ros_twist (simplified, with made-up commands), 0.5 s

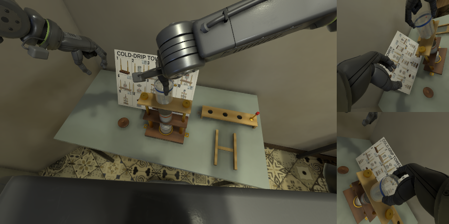R 414 34 361, 0 0 -100, 96 27 0, 52, tips 13 8 104, 20 73 106, 5 73 105, -8 34 48, -18 34 44. L 452 250 382, 0 0 -100, -71 70 0, 35, tips 12 -16 105, 20 -64 106, 5 -64 105, -9 -34 56, -18 -33 50. Base. Head 3 59. Camera 121 5 679, 52 3 -85, 5 -100 0

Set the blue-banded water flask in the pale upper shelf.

right_twist: {linear: {x: 0.003, y: -0.002, z: -0.037}, angular: {x: 0.00, y: 0.00, z: 0.00}}
right_gripper: {position: 0.037}
right_thumb: {thumb_x: 0.000, thumb_y: 0.000, thumb_z: 0.000}
right_index: {index_x: 0.000, index_y: 0.000, index_z: 0.000}
right_middle: {middle_x: 0.000, middle_y: 0.000, middle_z: 0.000}
right_ring: {ring_x: 0.000, ring_y: 0.000, ring_z: 0.000}
right_little: {little_x: 0.000, little_y: 0.000, little_z: 0.000}
left_twist: {linear: {x: 0.000, y: 0.000, z: 0.000}, angular: {x: 0.00, y: 0.00, z: 0.00}}
left_gripper: {position: 0.036}
left_thumb: {thumb_x: 0.000, thumb_y: 0.000, thumb_z: 0.000}
left_index: {index_x: 0.000, index_y: 0.000, index_z: 0.000}
left_middle: {middle_x: 0.000, middle_y: 0.000, middle_z: 0.000}
left_ring: {ring_x: 0.000, ring_y: 0.000, ring_z: 0.000}
left_little: {little_x: 0.000, little_y: 0.000, little_z: 0.000}
cmd_vel: {linear: {x: 0.000, y: 0.000}, angular: {z: 0.000}}
head: {pan: 0.00, tilt: 0.00}
